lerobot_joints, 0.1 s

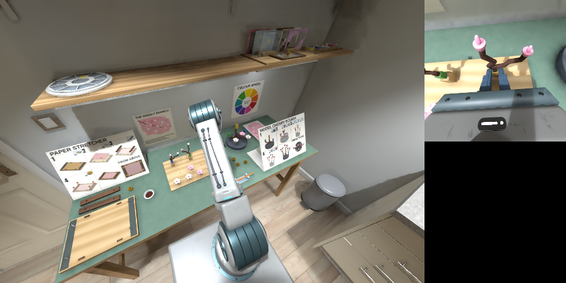R joints 3 54 -19 110 -41 -36 -146, 659 -138 67, 69 3 -72, 5 -100 0, 14. Torso joints 596. Camera -1 117 812, 66 -29 -69, -41 -91 0
{"j1.pos": 2.5, "j2.pos": 54.2, "j3.pos": -19.3, "j4.pos": 110.0, "j5.pos": -40.9, "j6.pos": -36.0, "j7.pos": -146.0, "grip.pos": 13, "t1.pos": 595.6}

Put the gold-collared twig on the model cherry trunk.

{"j1.pos": 2.7, "j2.pos": 51.6, "j3.pos": -19.1, "j4.pos": 110.9, "j5.pos": -42.8, "j6.pos": -34.6, "j7.pos": -144.8, "grip.pos": 0, "t1.pos": 595.6}
